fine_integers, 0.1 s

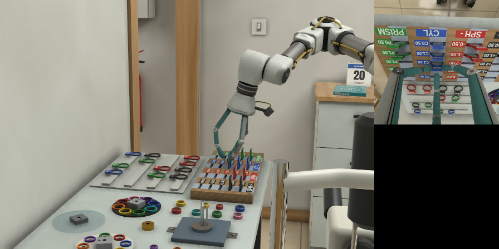R 548 -181 59, 25 2 -97, 41 91 12, 20, tips 0 -18 199, 16 10 200, -10 6 198. Base. Camera 244 1353 542, 26 -93 -24, -96 -27 0
54847,-18057,5920,6253,28270,1095,1996,0,-1828,19910,1569,1038,19961,-1028,630,19811,0,0,0

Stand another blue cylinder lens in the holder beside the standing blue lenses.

54823,-17972,5673,6255,28261,1104,547,0,-1354,19774,1071,350,19762,-1017,635,19815,11,12,1
